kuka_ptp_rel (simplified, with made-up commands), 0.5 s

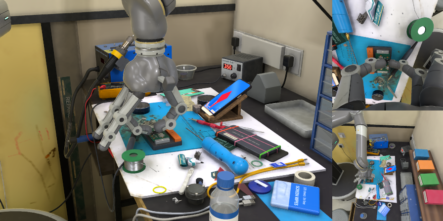R joints -45 78 -68 123 -67 -77 -68, 479 -93 32, 0 0 -100, -97 -22 0, 5, tips 0 -16 158, 30 116 164, 0 12 160, -30 114 166. Torso joints 677. Base. Camera 402 -833 381, 13 92 -37, 99 -15 -1

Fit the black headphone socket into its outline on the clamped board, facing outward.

PTP_REL {A1 0.32, A2 0.37, A3 0.53, A4 -0.11, A5 0.49, A6 0.31, A7 -0.47}
GRIP(1.0)
